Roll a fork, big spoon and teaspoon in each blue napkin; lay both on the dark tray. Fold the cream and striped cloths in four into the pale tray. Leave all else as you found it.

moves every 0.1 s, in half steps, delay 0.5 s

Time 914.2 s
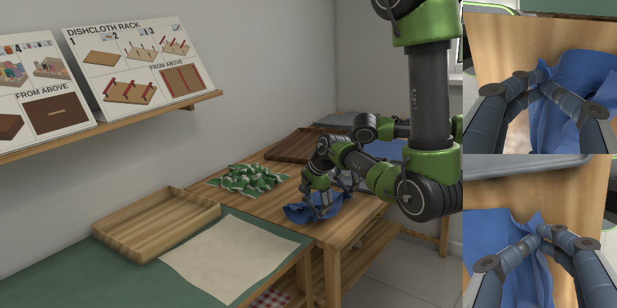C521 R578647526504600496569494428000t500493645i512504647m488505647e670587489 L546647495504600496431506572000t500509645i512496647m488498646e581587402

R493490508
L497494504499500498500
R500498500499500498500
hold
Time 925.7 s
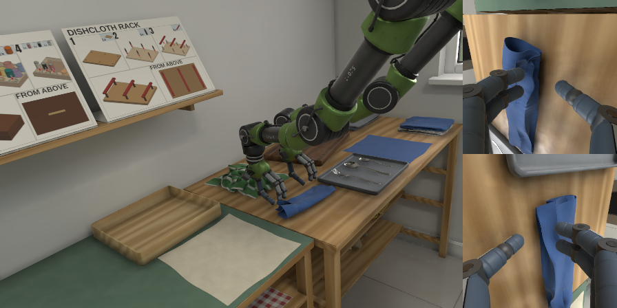C521 R549647556541581458556441442036t500472646i512526647m488526647e606568525 L517647525541580457444559558036t500527645i512474647m488474647e547567467

hold
hold
hold
hold
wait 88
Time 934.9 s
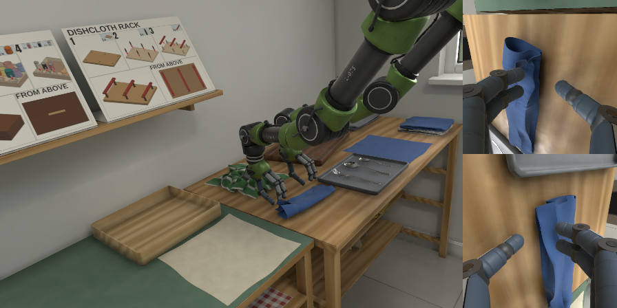C521 R549647556541581458556441442036t500472646i512526647m488526647e607568525 L517647525541580457444559558036t500527645i512474647m488474647e547567467

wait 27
R501492497505500504500t500494500i500507500m500507500 L503492498505500504500t500507500i500493500m500493500
R500484496509500509500t500493500 L503484498509500509500
R501474493515500515500 L508476498515500515500
R501466490520500519500 L511468499520500519500
R502464487523500521500t500499500 L512466498524498523500
R504466486525500525500 L514468497526498527500
R505472484526500527500 L516474496527500528500
R505478481527500528500 L518478495529500527500
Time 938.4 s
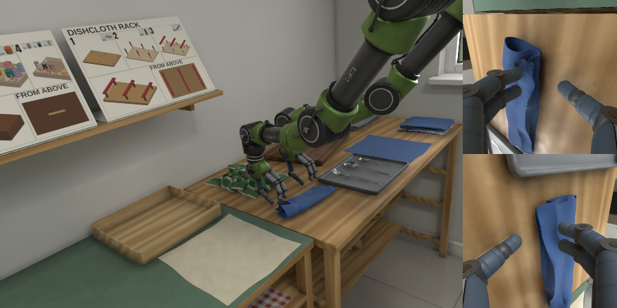C521 R549647556540582459557443441045t500468646i512530647m488530647e608569524 L517647525540582459443557559045t500531645i512470647m488469647e548569465

R506482478529500527500 L522482495528500526500
R509486475529500527500 L525484491528500526500
R512488473528500526500 L530486488528500526500
R514490472528500526500 L531488485529500527500
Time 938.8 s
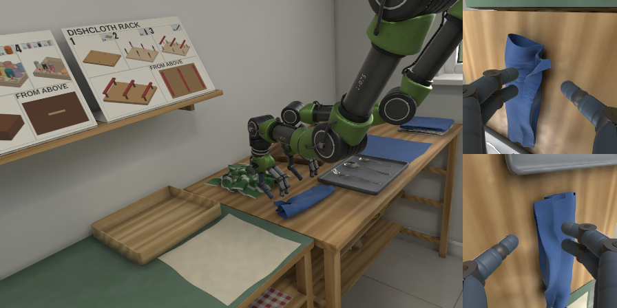C521 R549642555530590469563457435050t500466646i512533647m488533647e617577516 L518642525530590469437543565049t500534645i512467647m488467647e555576456

R516492471529500527500 L530492483529500527500
R516494471529500527500 L528496484527500528500
R517496472529500527500 L528498484527500528500
R515498473529500527500 L528498484529500527500
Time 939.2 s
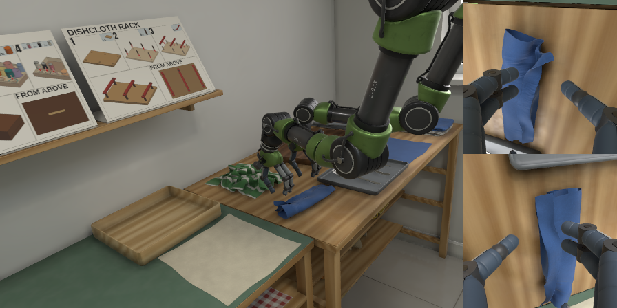C521 R549639553515598484568478430050t500466646i512533647m488533647e629583508 L521639525516597484432522570050t500534645i512467647m488467647e563583444

R518500474529500527500 L530500483529500527500
R517502472527500528500 L527500483529500527500
R518502474526500527500 L527502483526500527500
R518502474525500525500 L524502482525500525500
